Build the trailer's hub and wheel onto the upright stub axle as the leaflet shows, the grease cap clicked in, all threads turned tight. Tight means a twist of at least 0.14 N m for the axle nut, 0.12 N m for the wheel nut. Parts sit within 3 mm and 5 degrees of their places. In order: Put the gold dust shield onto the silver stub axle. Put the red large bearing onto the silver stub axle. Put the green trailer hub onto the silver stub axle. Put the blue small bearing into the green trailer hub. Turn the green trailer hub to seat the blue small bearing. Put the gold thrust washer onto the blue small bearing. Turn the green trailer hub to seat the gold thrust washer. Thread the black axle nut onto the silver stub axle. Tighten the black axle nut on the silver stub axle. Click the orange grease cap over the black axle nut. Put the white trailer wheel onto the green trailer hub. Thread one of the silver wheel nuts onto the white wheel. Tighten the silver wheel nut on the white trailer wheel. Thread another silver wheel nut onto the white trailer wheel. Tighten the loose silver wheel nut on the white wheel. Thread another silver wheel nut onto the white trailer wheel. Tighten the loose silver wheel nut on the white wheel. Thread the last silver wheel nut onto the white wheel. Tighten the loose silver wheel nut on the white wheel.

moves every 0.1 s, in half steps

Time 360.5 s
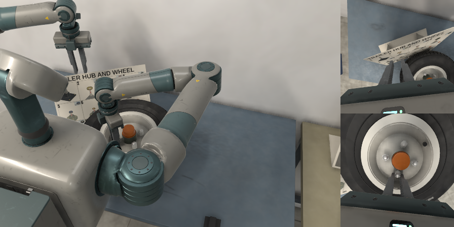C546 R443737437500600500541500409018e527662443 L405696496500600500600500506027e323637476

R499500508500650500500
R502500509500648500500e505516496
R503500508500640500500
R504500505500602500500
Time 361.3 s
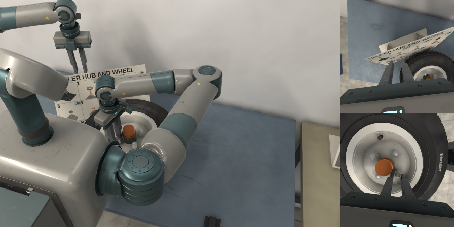C546 R443737439500600499449500414025e528665442 L405696496500600500600500506027e323637476

R498498491500408500500
R499498488500372500500
R500498487501358502500e496482501
R503498488501354502500e504478499
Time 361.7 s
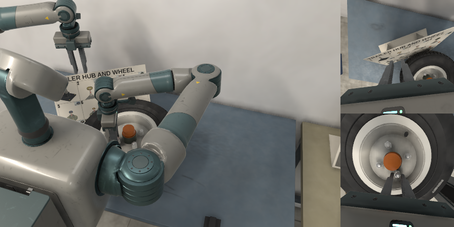C546 R443737438500600500515500401025e527664443 L405696496500600500600500506027e323637476

R504498489501352502500
R507498490500352500500
R507498490500352500500
R508498491500352500500
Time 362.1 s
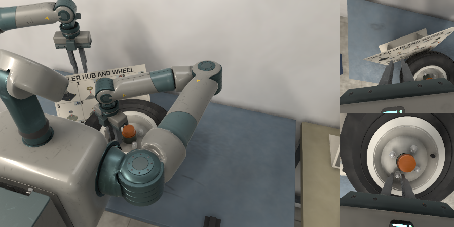C546 R444737436500600500583500444025e527661442 L405696496500600500600500506027e323638476

R510500493500358500500e512482496
R509500496500398500500e509486496
R506498495500442500475
R502498496
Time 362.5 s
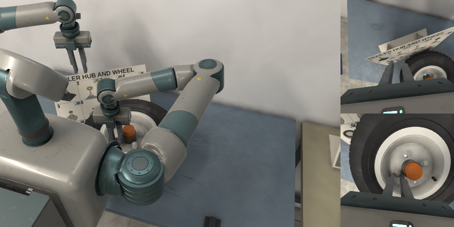C546 R445737436500600500600500494019e529658442 L405696496500600500600500506027e323637476

hold
hold
R500498497500508500500
R496498498500548500500
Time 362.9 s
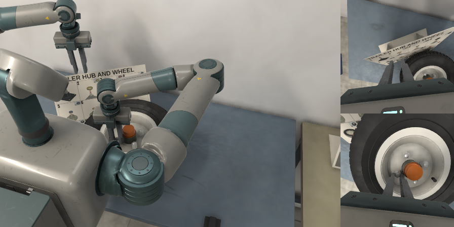C546 R445737436500600500600500495018e528658442 L405696496500600500600500506027e323637476

R494498499500592500500
R493498500500626500500
R492498503500642500500
R494498505500646500500e498514501
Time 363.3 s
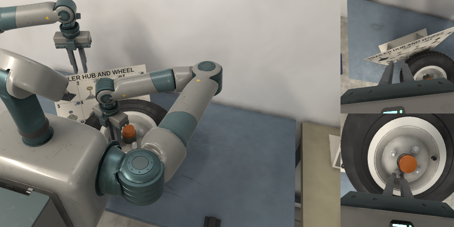C546 R444737437500600500575500433018e528661442 L405696496500600500600500506027e323637476

R495498506500648500500
R498498507500648500500
R500498507500648500500
R502498506500650500500
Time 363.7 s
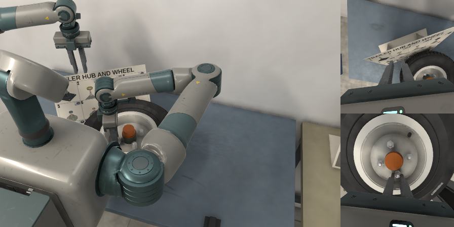C546 R443737438500600500501500400018e527663442 L405696496500600500600500506027e323638476

R502498506500642500500
R502498503500602500500
R503498500500556500500
R502498496500522500500
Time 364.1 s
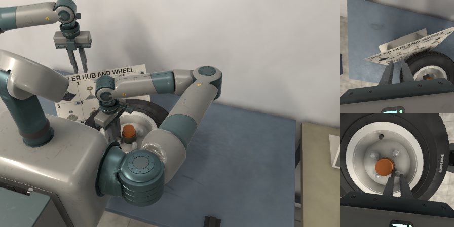C546 R443737439500600500450500413018e528666442 L405696496500600500600500506027e323638476

hold
hold
hold
R502498496500500500510
R502498496500500500507
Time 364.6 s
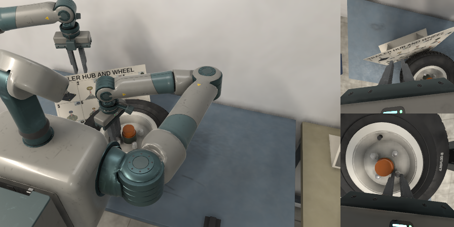C546 R443737439500600500447500415020e528666442 L405696496500600500600500506027e323638476

hold
R500498497
R499498496500474500500e496492501
R498498494500430500500
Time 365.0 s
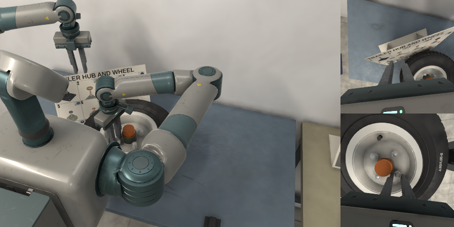C546 R443737439500600500449500414025e528666442 L405696496500600500600500506027e323638476

R498498491500388500500
R500500487500364500500
R502498486500354500500e503484500
R505498486500352500500e504482499
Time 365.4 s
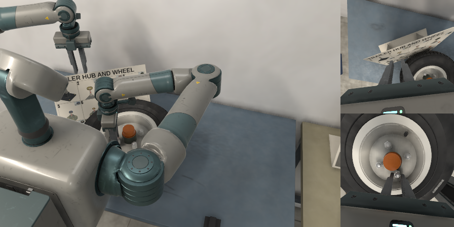C546 R443737438500600500514500401025e527664442 L405696496500600500600500506027e323637476

R506498488500352500500e502480499
R507498490500352500500e508486497
R508498491500352500500e508482497
R510498493500350500500
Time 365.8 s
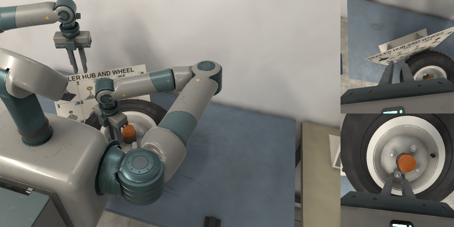C546 R444737436500600500583500444025e527660442 L405696496500600500600500506027e323637476

R511500494500376500500
R506498495500420500500
R505498496500464500475
R500498497500488500500
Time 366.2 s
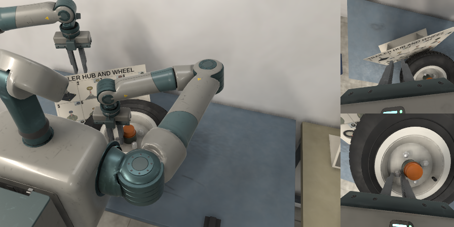C546 R445737436500600500600500496024e528659442 L405696496500600500600500506027e323638476

hold
hold
R499498498500526500500
R496498498500570500500
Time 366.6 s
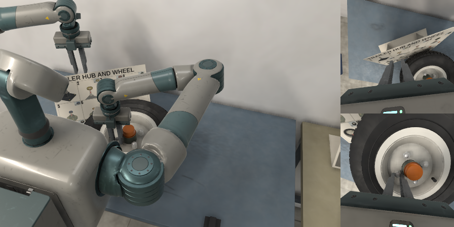C546 R445737436500600500600500495018e528659442 L405696496500600500600500506027e323638476

R493498500500612500500
R491498502500636500500e497514502
R492498503500644500500e494516502
R494498505500648500500e498512501
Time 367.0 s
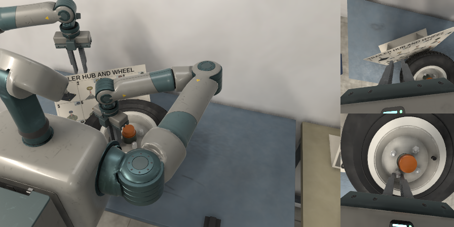C546 R444737436500600500575500433018e527661442 L405696496500600500600500506027e323637476

R496498505500648500500
R498498507500648500500
R500498507500648500500
R503498508500650500500
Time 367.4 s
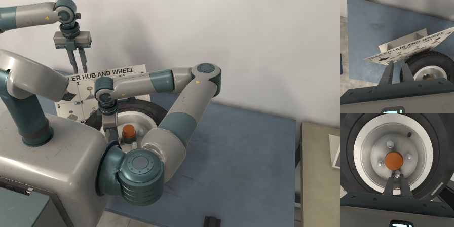C546 R443737438500600500501500400018e527664443 L405696496500600500600500506027e323638476

R504498505500624500500
R503498500500580500500
R503498498500536500510
R502498496500512500507
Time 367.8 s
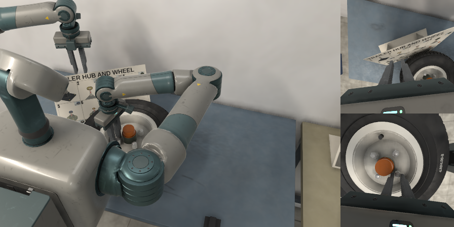C546 R443737439500600500449500414028e527666442 L405696496500600500600500506027e323638476

hold
hold
R500500497500474500500
R500500493500430500500e498488501
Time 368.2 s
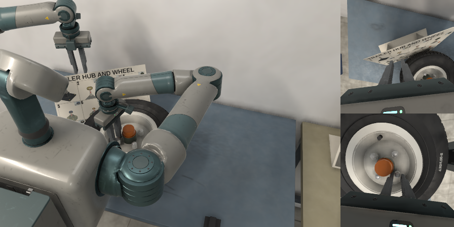C546 R443737439500600500449500414025e528666442 L405696496500600500600500506027e323638476

R499498488500388500500
R500498487500364500500
R500498487500356500500
R503498488500352500500e500484500
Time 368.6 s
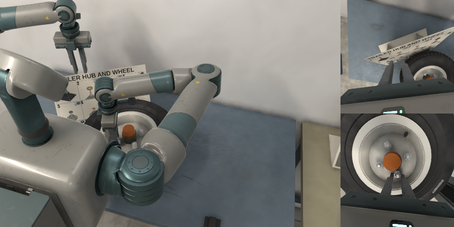C546 R443737438501600500515500401025e527663443 L405696496500600500600500506027e323637476

R506498488500352500500e509482498
R507498490500352500500e510482497
R510498490500352500500e509486496
R510498493500352500500e509482496
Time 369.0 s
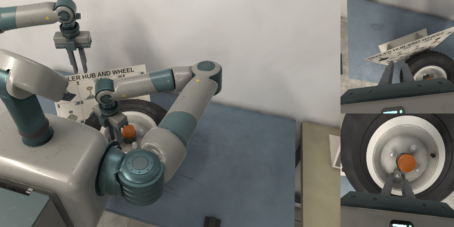C546 R444737436500600500583500444025e527661442 L405696496500600500600500506027e323637476

R509500496500376500500
R506500495500420500500
hold
R502498496
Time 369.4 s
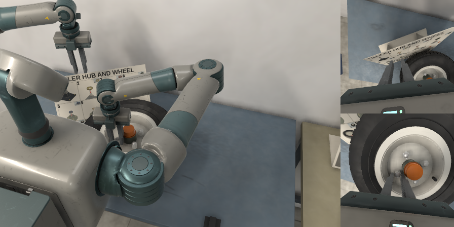C546 R445737436500600501600500496025e528659442 L405696496500600500600500506027e323637476

hold
hold
R500498497500500500475
hold
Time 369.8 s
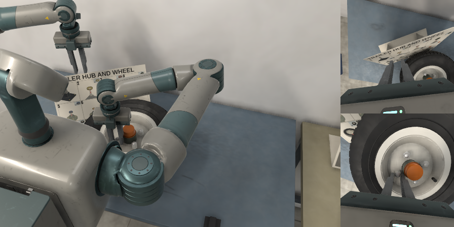C546 R445737436500600500600500497018e528659442 L405696496500600500600500506027e323637476

hold
hold
R499498498500508500500
R497498500500546500500
R494498499500592500500
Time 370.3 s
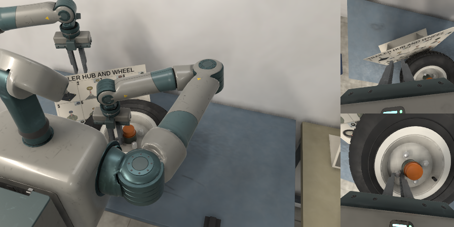C546 R445737436500600500600500495018e528659442 L405696496500600500600500506027e323637476

R491498502500626500500
R492498503500642500500e494516502
R494498505500646500500e498512501
R495498506500648500500
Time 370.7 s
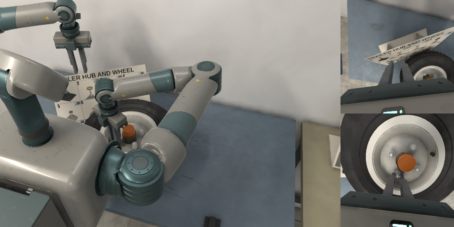C546 R444737436500600500575500434018e527661443 L405696496500600500600500506027e323638476

R498498507500650500500
R500498507500650500500
R503498508500648500500
R505498506500640500500
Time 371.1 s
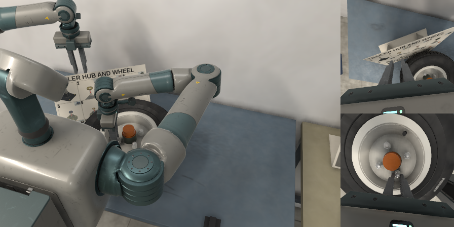C546 R443737438500600500500500400018e527664442 L405696496500600500600500506027e323637476

R504498502500602500500
R504498499500558500510
R502498496500522500507
R502498496
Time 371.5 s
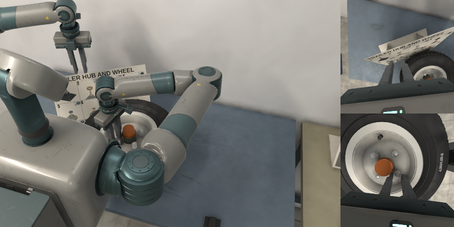C546 R443737439500600500448500415027e528666442 L405696496500600500600500506027e323637476

hold
R500500497500492500500
R501500494500454500500e498486501
R498498491500408500500
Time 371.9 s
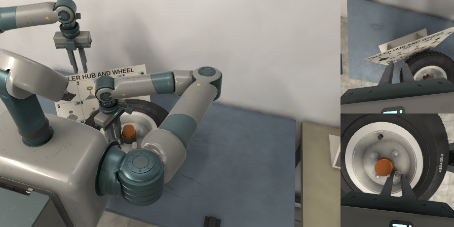C546 R443737439500600500453500412025e527666442 L405697496500600500600500506027e323638476

R499498488500372500500
R500498487500358500500
R503498488500354500500
R506498488500352500500e506486498
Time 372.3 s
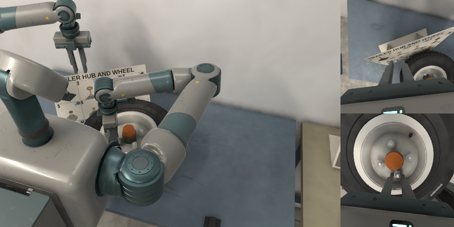C546 R443737437501600500525500403025e527663443 L405696496500600500600500506027e323638476

R509498488500352500500e508484497
R509498488500352500500e508482497
R508500491500352500500e512484496
R508498494500358500500e512484496
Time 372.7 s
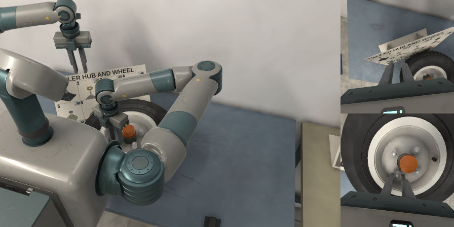C546 R444737436501600500583500444025e527660442 L405697496500600500600500506027e323637476

R508498497500398500500e512486496
R505498496500442500475
hold
hold
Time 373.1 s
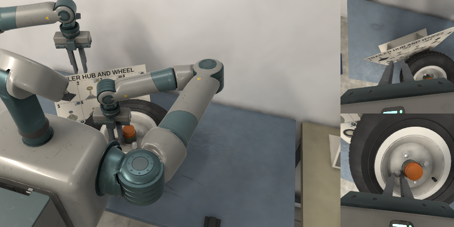C546 R445737436500600501600500496018e528658442 L405696496500600500600500506027e323637476

R500498497
R500498497500508500500
R498498497500546500500
R494498499500592500500
